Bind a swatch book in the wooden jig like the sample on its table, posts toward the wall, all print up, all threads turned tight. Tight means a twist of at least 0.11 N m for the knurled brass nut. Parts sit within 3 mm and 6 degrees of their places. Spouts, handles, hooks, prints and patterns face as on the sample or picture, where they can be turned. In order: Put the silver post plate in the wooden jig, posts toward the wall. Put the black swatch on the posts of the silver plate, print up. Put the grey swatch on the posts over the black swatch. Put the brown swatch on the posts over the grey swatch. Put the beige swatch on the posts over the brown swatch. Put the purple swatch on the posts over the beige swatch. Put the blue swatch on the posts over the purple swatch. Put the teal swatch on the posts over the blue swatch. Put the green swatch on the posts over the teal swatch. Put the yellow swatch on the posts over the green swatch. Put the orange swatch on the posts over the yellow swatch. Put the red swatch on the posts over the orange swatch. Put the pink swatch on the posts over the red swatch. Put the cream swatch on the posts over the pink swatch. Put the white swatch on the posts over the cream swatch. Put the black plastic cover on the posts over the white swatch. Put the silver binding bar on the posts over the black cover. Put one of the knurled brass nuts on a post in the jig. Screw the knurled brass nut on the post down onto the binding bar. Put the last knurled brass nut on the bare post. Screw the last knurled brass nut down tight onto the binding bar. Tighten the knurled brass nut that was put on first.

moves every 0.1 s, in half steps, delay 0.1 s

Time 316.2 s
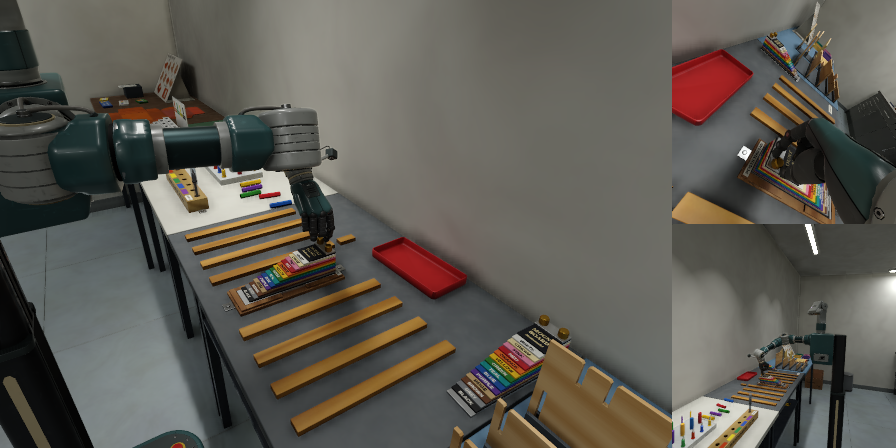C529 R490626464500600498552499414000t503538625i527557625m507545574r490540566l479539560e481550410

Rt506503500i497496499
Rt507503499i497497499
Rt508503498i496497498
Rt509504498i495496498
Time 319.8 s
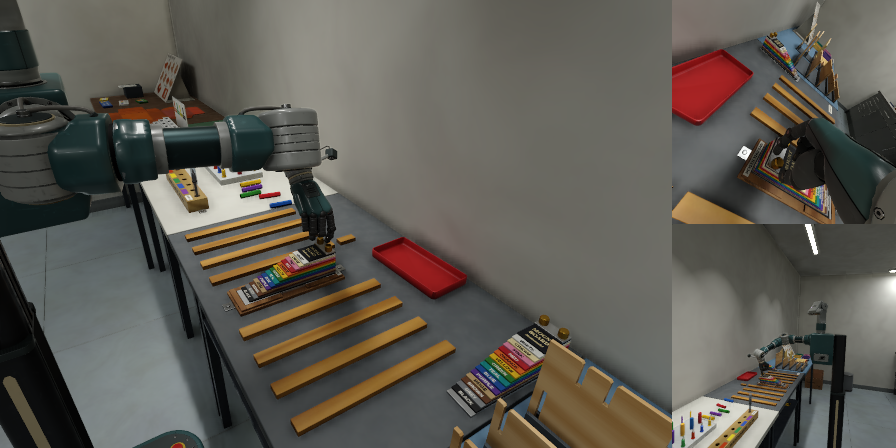C529 R490626464500600498552499414003t502534625i529560625m507545574r490540566l479539560e481550410

Rt507509499i495492498
Rt508505500i496495499
Ri497496499
Ri497496499
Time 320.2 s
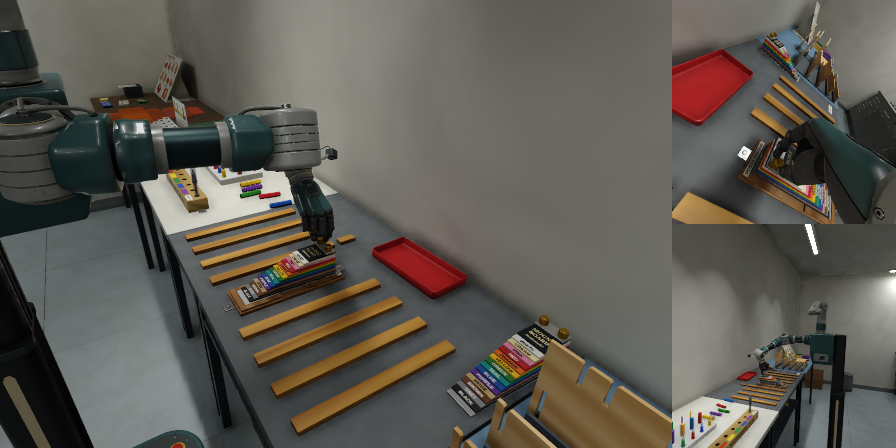C529 R490626464500600498552499414000t505539625i526556625m507545574r490540566l479539560e481550410

Rt507503499i496496498
Rt508502499i495497498
Rt510502499i495496498
Rt510503499i495496498
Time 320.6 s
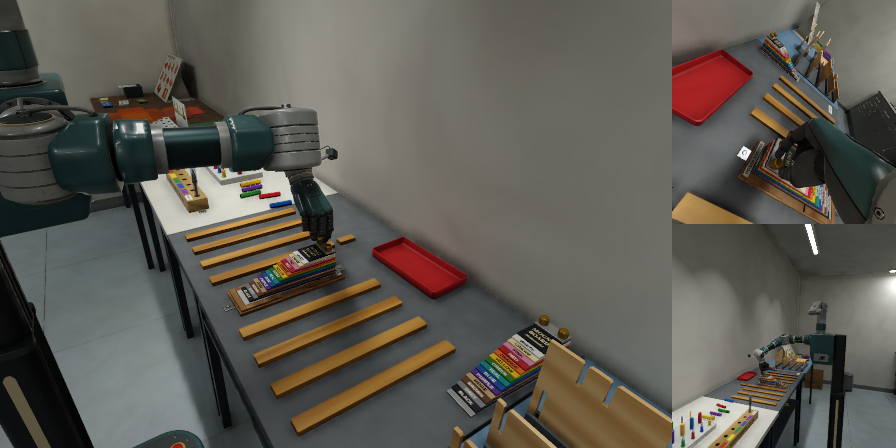C529 R490626464500600498552499414000t506538624i522558625m507545574r490540566l479539560e481550410

Rt510504498i496496498
Rt510505498
Rt507498500i498502500
Rt507496501i499505501
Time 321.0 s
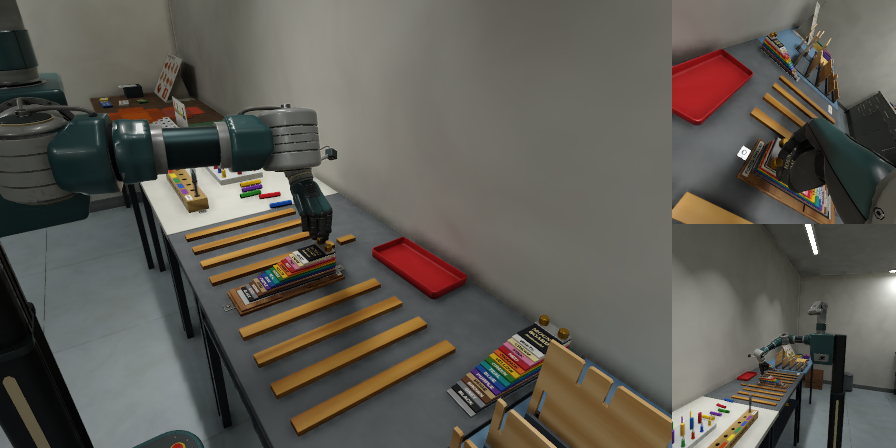C529 R490626463500600498552499414002t510535624i516560625m507545574r490540566l479539560e481550410

Rt506494501i499506501
Rt501496500i502504500
Rt493499500i507501500
Rt487504500i511497500
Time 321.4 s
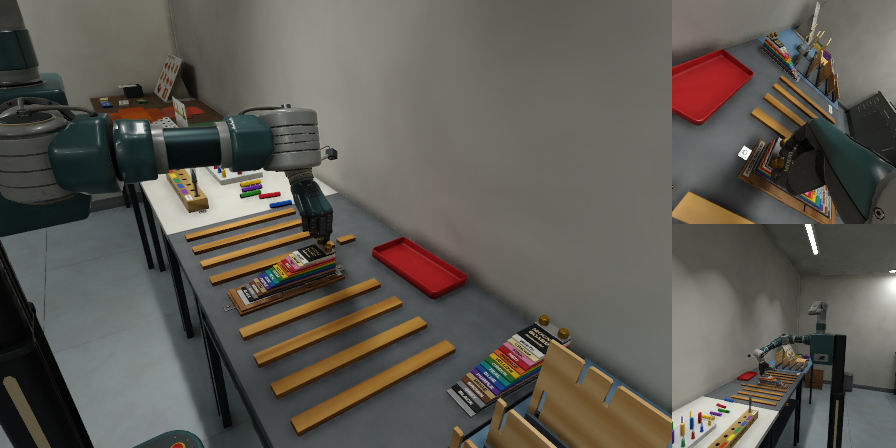C529 R490626464500600498552499414010t516530625i516565625m507545574r490540566l479539560e480550410

Rt487507500i511494500
Rt493507500i506493500
Rt500508500i500493499
Rt506508499i496492498
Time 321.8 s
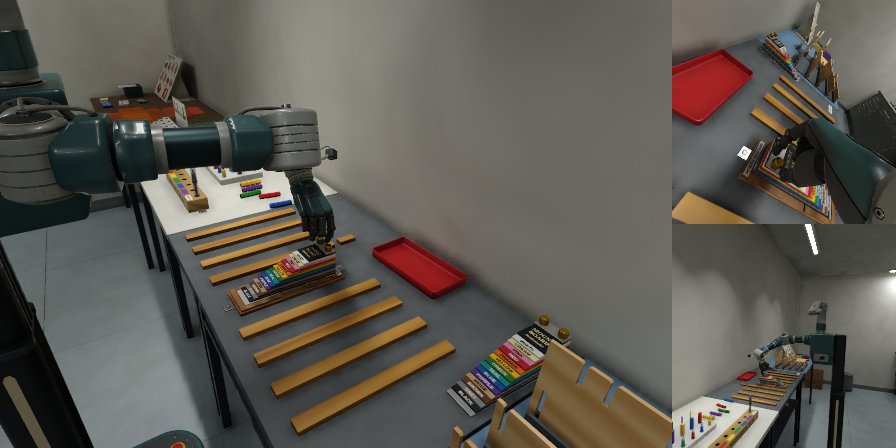C529 R490626464500600498552499414001t502536625i529559626m507545574r490540566l479539560e481550410

Rt507508499i496493498
Rt506503500i496495499
Rt506503500
Rt507502499i496496498
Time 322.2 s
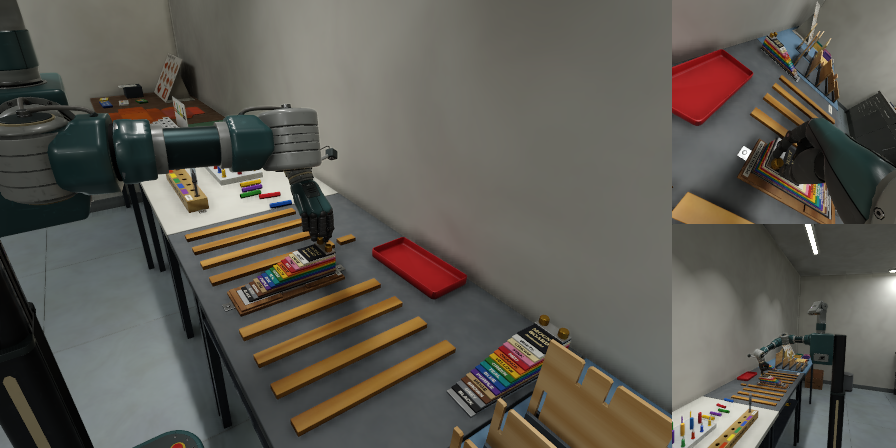C529 R490626464500600498552499414000t505539625i525557626m507545574r490540566l479539560e481550410

Rt508503499i496496498
Rt509503499i495497498
Rt510503499i495496498
Rt511504499i496496498
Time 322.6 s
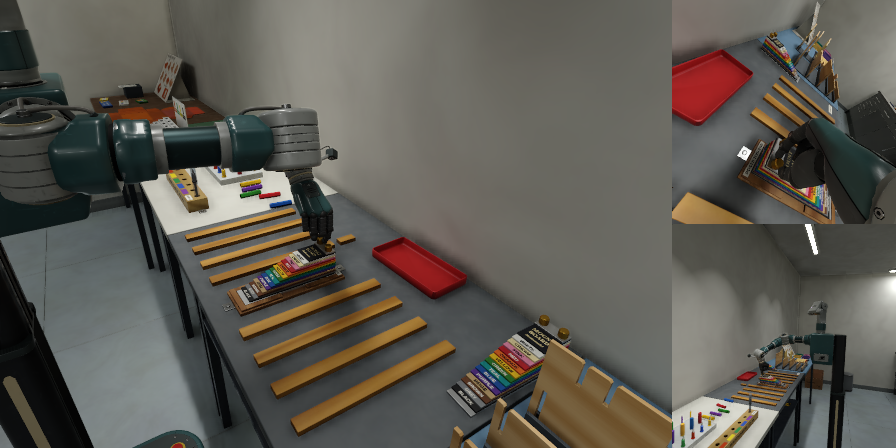C529 R490626464500600498552499414000t506537624i521559625m507545574r490540566l479539560e481550410

Ri497495498
Rt510505498
Rt507503499i499497499
Rt505497500i499503500
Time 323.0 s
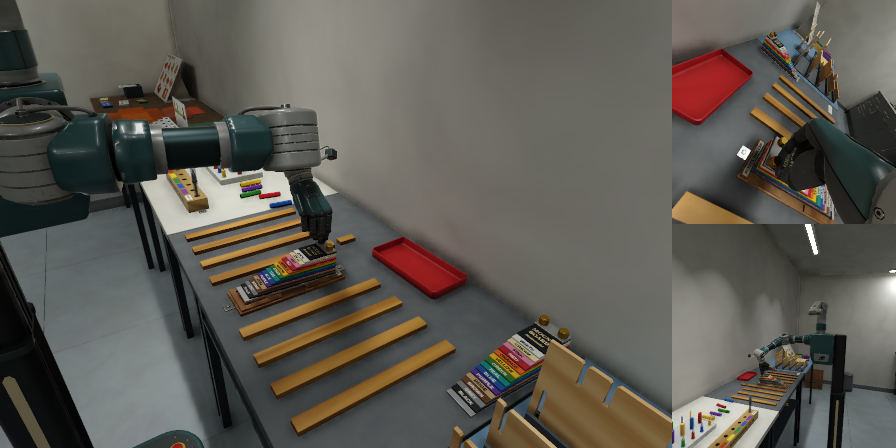C529 R490626463500600498552499414000t513536624i516559625m507545574r490540566l479539560e481550410

Rt503493501i499507501
Ri499506500
Rt501496500
Ri500502500
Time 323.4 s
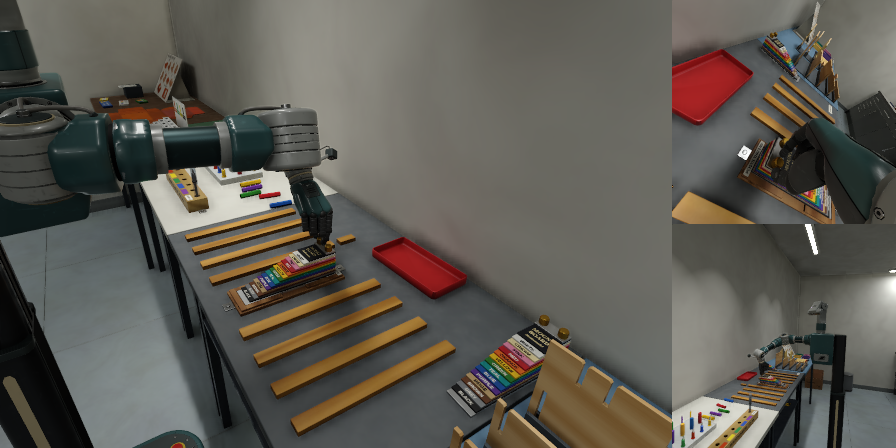C529 R490626464500600498552499414009t516530625i515564625m507545574r490540566l479539560e480550410

Rt499499500i501501500
Rt500501500i500499500
Rt499500500i499500500
Rt499499500m500499500
hold
R497494499t500499500
R497482499
R497470499
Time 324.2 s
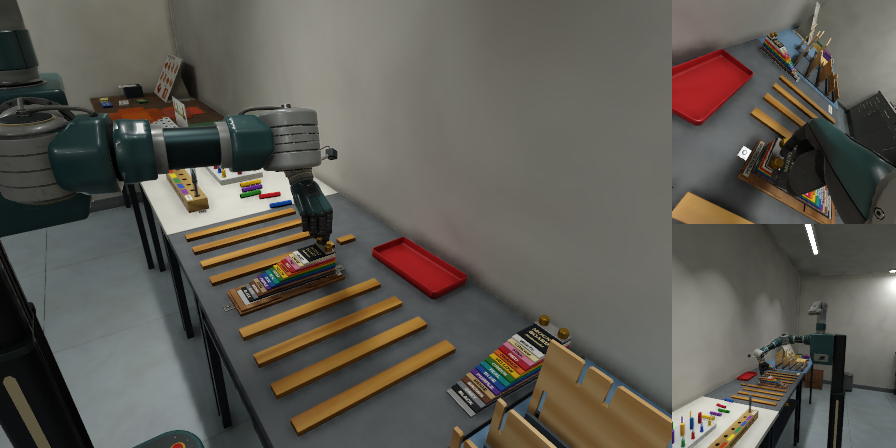C529 R490626464500600498552499414011t515528625i515565625m507544575r490540566l479539560e481550410

R497466502e501466504
R497472502
R497484502
Re498492504
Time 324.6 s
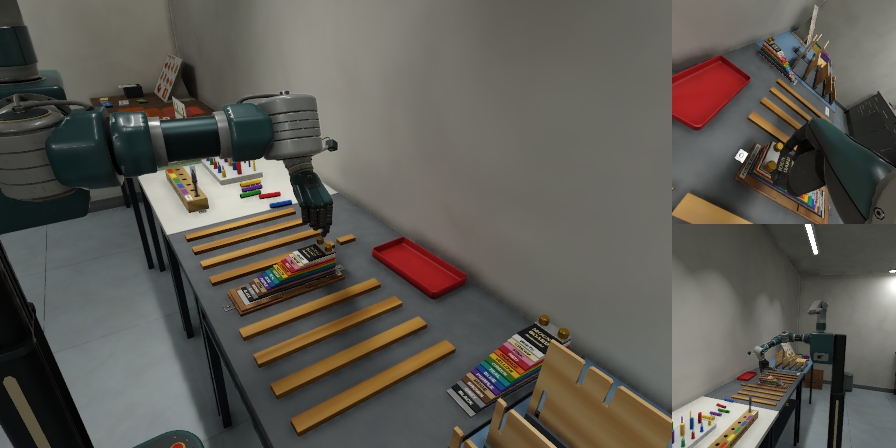C529 R490620464500600498552499414011t515528625i515565625m507544575r490540566l479539560e481544410

hold
hold
hold
Rt500499500i500502501
Rt500492501i500507501
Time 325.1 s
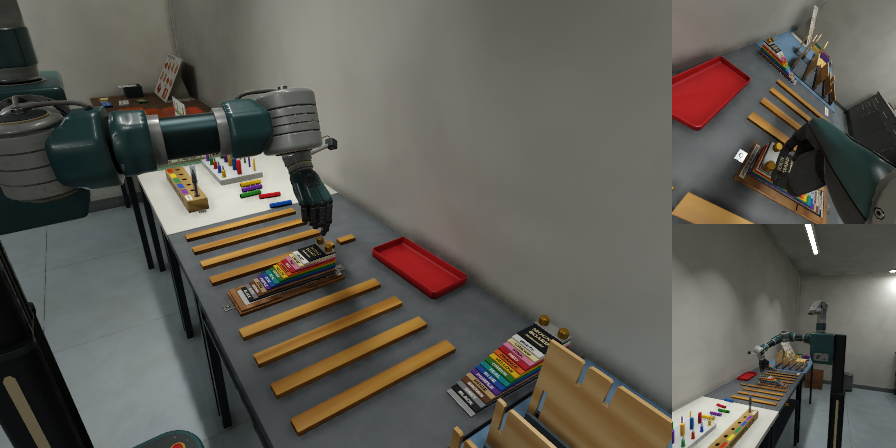C529 R490620464500600498552499414011t515528625i515565625m507544575r490540566l479539560e480543410

Rt500479502i499520502
Rt501471500i499529500
Rt501471498i500526499
Ri501520497
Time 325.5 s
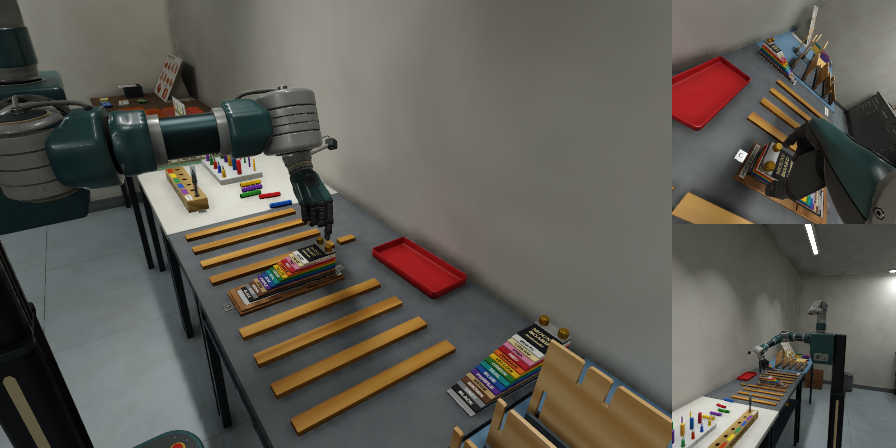C529 R490620464500600498552499414047t515505626i514590627m507544574r490540566l479539560e480543410

Rt500490498i501511497
Rt500494498
Rt499496499
hold
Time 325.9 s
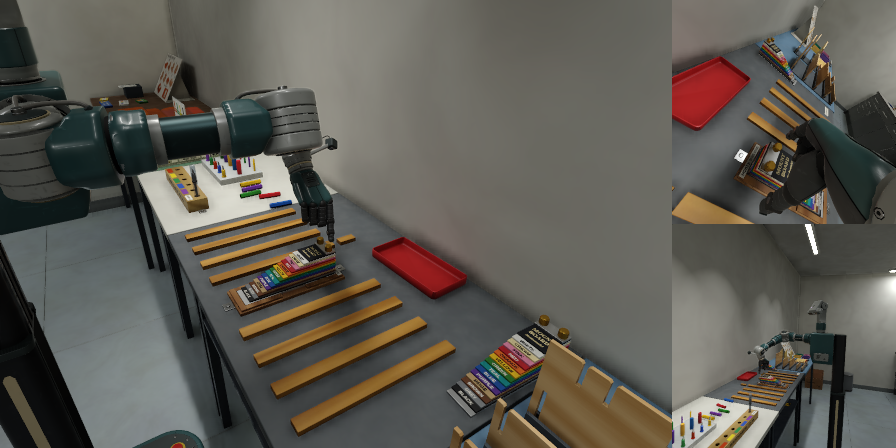C529 R490620464500600498552499414068t516490623i515602625m507544574r490540566l479539560e480543410

R496500501500504500500t500510501i500496500
R494504499500512500500t500516501i500490500
R493506500500520500500t500514499i500490500
R493506500500526500500t500510494i500494498
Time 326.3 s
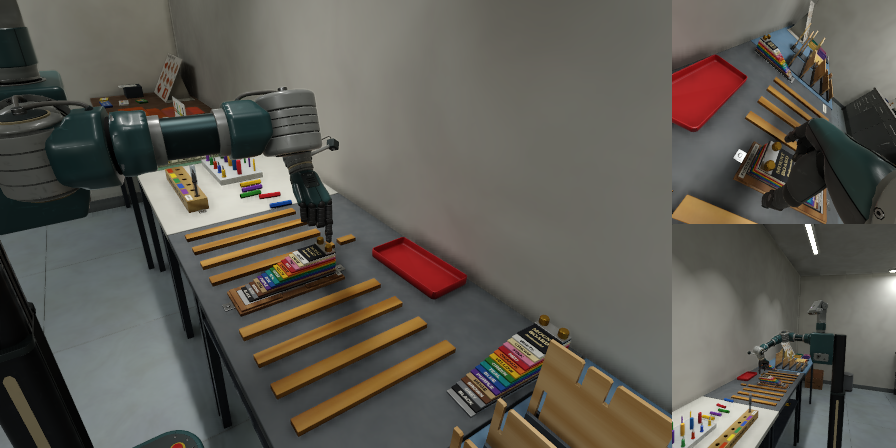C529 R490620464500600498549499413057t515497624i515596627m507544574r490540566l479539560e480544410

R491506501500530500500t500511487i500493490
R493506500500532500500t501511485i501489483
R492506503500534500500t501510488i501490484e492504520
R491506501500534500500t501511494i501491491e491496523
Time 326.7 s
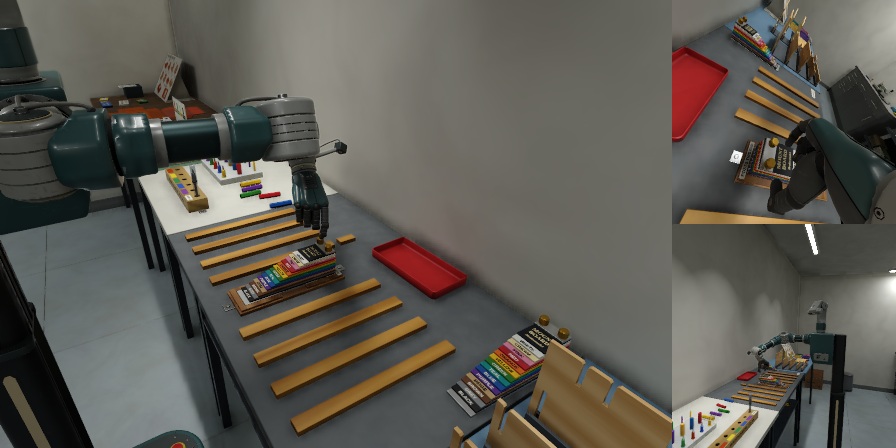C529 R489622464499600498527499404032t516514610i516580613m507544574r490540566l479539560e480546412

R491506501500534500500i501490497
R493506500500532500500i501489500
R493508500500528500500t501504500i501495500
R493506500500524500500i500500499
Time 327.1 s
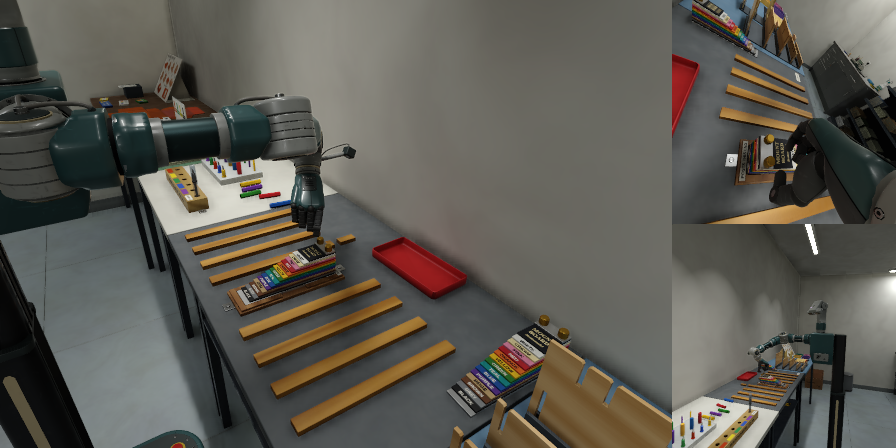C529 R488623464499600498507498400018t517523607i517569608m507544574r490540566l479539560e478547415

R493506500500518500500t500499499i501498499m500500499r500500499l500500499
R496502501500510500500i500498500m499500500r499500500l501500500
Rt500503500
Rt500502500
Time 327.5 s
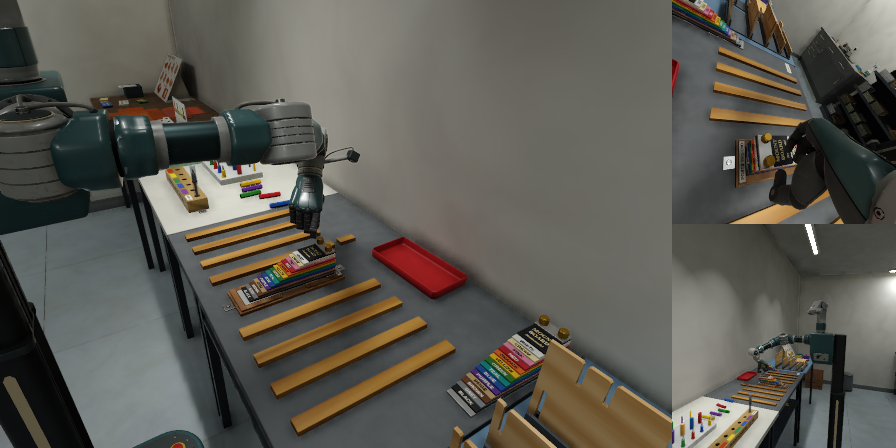C529 R487624464499600498493498400016t517524606i518566607m506544574r490540566l479539559e478549415

Rt500501500i500499500
hold
Rt500502499i500497499m500500499r500500499l500500499
Rt501500500i500499500m501500500r501500500l500499500
Rt500502499i500498499m500500499r500500499l500500499
Rt500501501i500501501m500500501r500500501l500500501
hold
R502500499
R510504501
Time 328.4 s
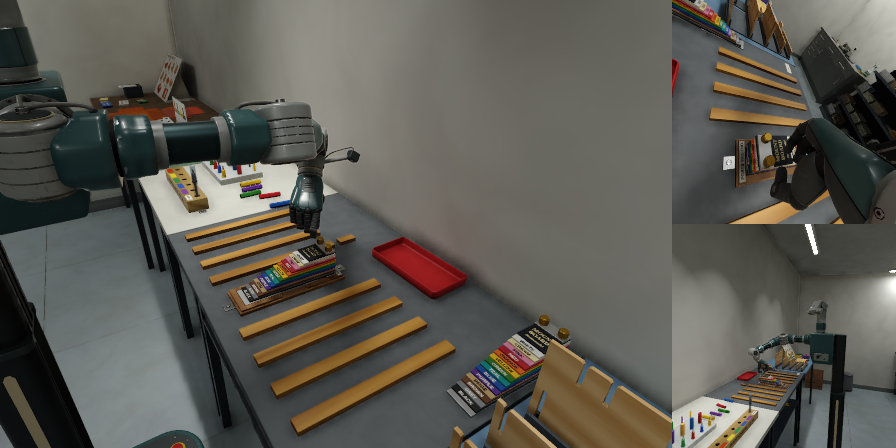C529 R487624464499600498494498400011t517528606i518565608m506543574r490540566l478539560e478549415

R514510500
R509516499
R502520499
R498520501
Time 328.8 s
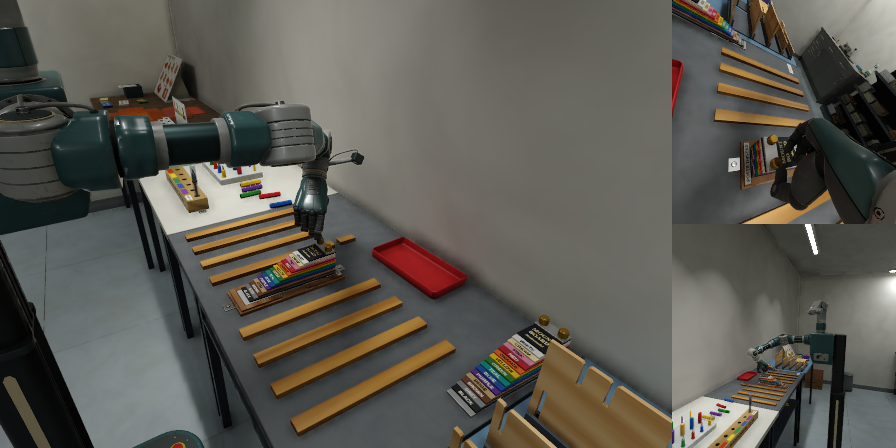C529 R490626464499600498493498400012t517528607i518566608m506543574r490540567l478539560e478550416

R498516501
hold
hold
R496498501t500502500i500497500
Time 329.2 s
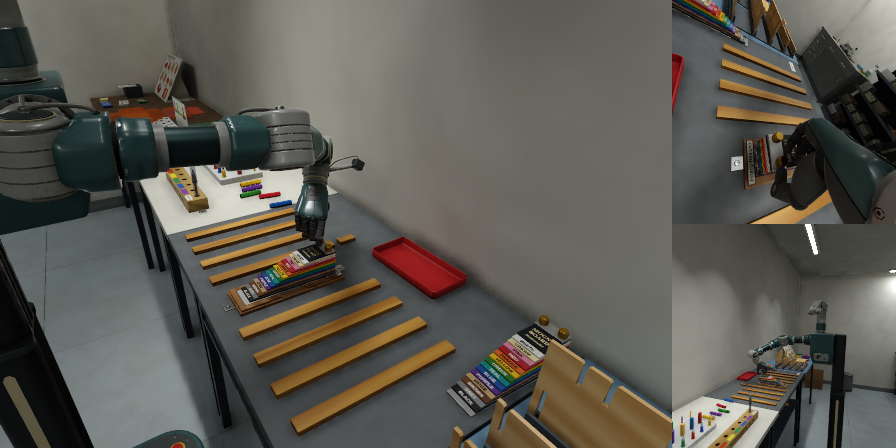C529 R490630464499600498494498400012t517528607i518566608m506543574r490540567l478539560e477552416

Rt500505500i500495500
Ri500494500
Ri501494500
Ri501494500
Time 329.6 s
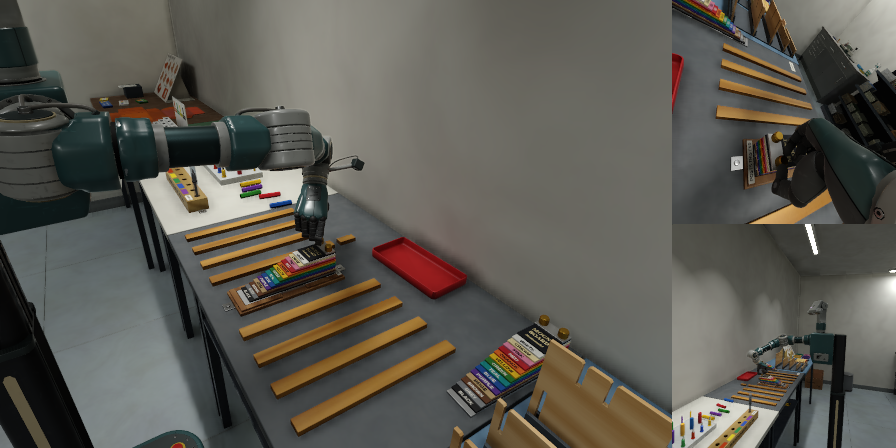C529 R490630464499600498494498400005t517532607i518561608m506543574r490540567l478539560e477552416

Rt500498499i500499499
Rt501503497i501494496m500500499r500500498l500500499
Rt501510494i502489492m500500497r500500497l501500497
Rt502515492i503484490
Rt502513493i503485491m500500497r500500497l501501497
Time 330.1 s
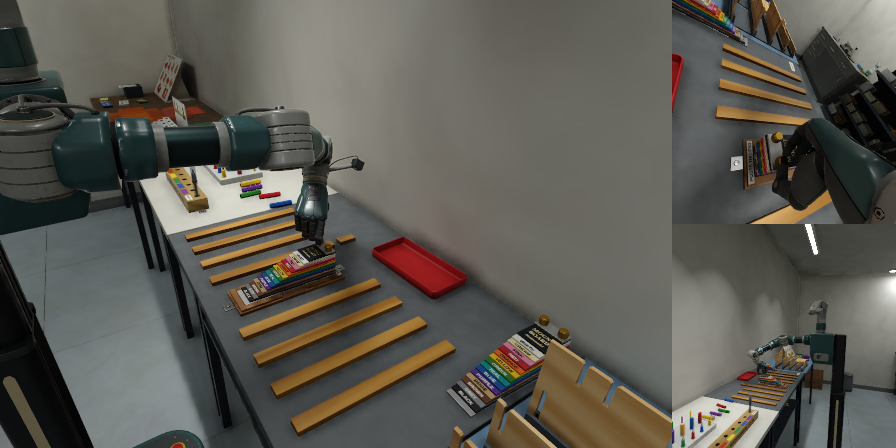C529 R490630464499600498494498400004t517532606i518559608m506543572r490540564l479539558e477552416

Rt501508496i502489494m500500497r500500497l501500497
Ri501489493m500500497l501500498
Rt501509495i502488493m500500497r500500497l500500498
Rt501508496i502489494m500500497l500500498
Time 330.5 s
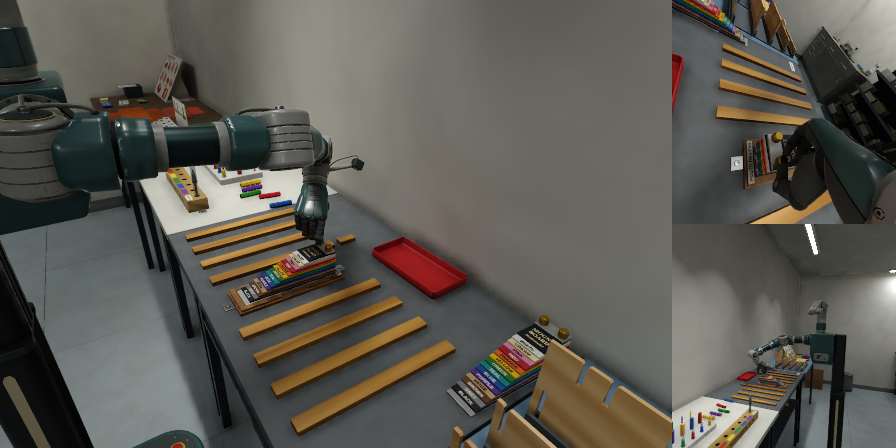C529 R490629464499600498494498400004t517533606i518559608m506543569r490540561l479539555e477552416

Rt501508495i502489493m500500497r500501497l500500498
Rt501510494i501487492m500500497r500501497l500501498
Rm500500497l500501498
R497500499500502500500t502512493i503485491m500501498r500501498
